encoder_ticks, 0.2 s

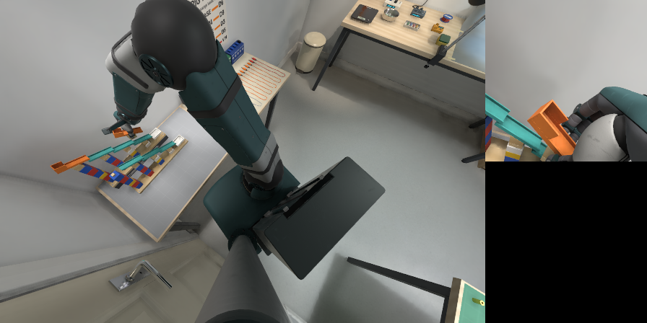R joints -27 21 118 0 30, 542 281 1011, -1 33 -94, 100 6 1, 21, tips 16 30 124, 21 66 125, 5 65 125. Torso joints 657. Base. Camera -16 138 1583, 28 -23 -93, -62 -78 0
1739,2288,3387,2044,2393,21,16,30,124,21,66,125,5,65,125,657,0,0,2048

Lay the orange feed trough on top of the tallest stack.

1664,2287,3381,2047,2403,6,18,48,118,21,54,122,5,59,123,657,0,0,2048
